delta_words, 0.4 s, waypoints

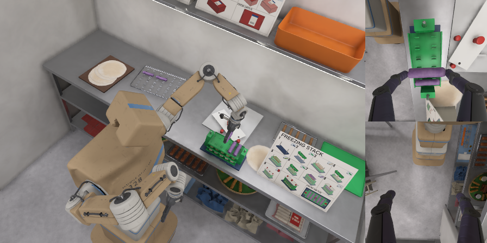R 62 1171 458, 0 100 0, 53 0 85, 126, tips 0 -74 146, 0 74 147. L 377 1236 901, 0 100 0, 53 0 85, 77, tips 0 48 146, 0 -45 147. Base. Camera 1414, 7 78 62, 100 -9 0

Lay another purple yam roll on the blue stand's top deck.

R right 1 L right 2 down 10 near 2 close 15t500497500i500505500
